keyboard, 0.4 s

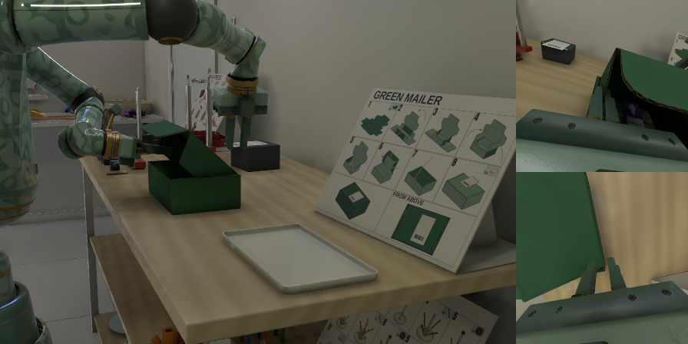R -47 188 1279, -10 97 22, 92 0 39, 22. L -227 227 1414, 90 17 40, 41 -5 -91, 2. Base. Camera 332, 0 19 98, 100 0 0

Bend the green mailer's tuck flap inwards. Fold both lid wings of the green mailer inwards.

R> a9 f24 w9 L> x2
